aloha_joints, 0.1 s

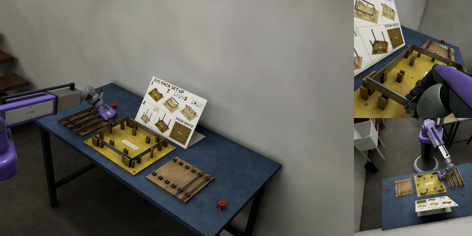R joints -34 78 157 -45 -70 120, 694 285 73, 35 13 -93, 42 -91 3, 0, tips 16 41 121, 22 54 121, 5 54 122, -12 53 119, -27 52 107. Torso joints 698. Base. Camera 113 -1299 1105, 46 73 -50, 87 -49 9
[-0.601, 1.357, 0.157, -0.789, -1.222, 2.090, 0.00, 0.016, 0.041, 0.121, 0.022, 0.054, 0.121, 0.005, 0.054, 0.122, -0.012, 0.053, 0.119, -0.027, 0.052, 0.107, 0.698, 0.000, 0.000, 0.000]

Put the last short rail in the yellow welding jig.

[-0.604, 1.350, 0.159, -0.797, -1.225, 2.094, 0.00, 0.019, 0.065, 0.108, 0.020, 0.042, 0.116, 0.005, 0.048, 0.119, -0.012, 0.049, 0.118, -0.028, 0.052, 0.107, 0.698, 0.000, 0.000, 0.000]
